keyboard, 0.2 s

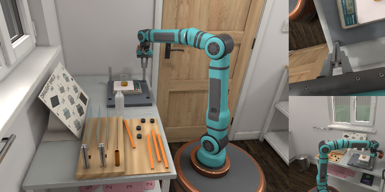R 15 625 1518, 0 100 0, -99 0 -10, 20. Base. Camera 1572, 1 50 87, 100 -2 0

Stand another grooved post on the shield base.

> f5 x20
